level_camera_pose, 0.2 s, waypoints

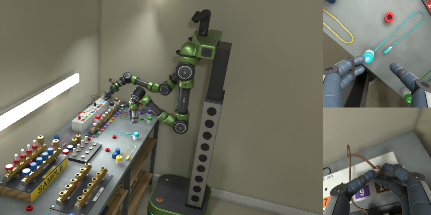R -358 1023 2381, -61 78 12, 43 21 88, 6, tips 0 -13 143, 12 19 147, -12 2 141. L -101 976 1887, 0 100 0, -44 0 90, 49, tips 0 34 145, 12 -32 146, -12 -33 146. Base. Camera 1119, 4 41 91, 99 -10 0
R411756845439578512543521588006t500500500i500500500m500500500 L475744722500600500456500590049t500500500i500500500m500500500 B500500500

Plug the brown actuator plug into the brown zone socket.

R411755846439578512543521588020t500494502m500516505 L475744722500600500456500590050
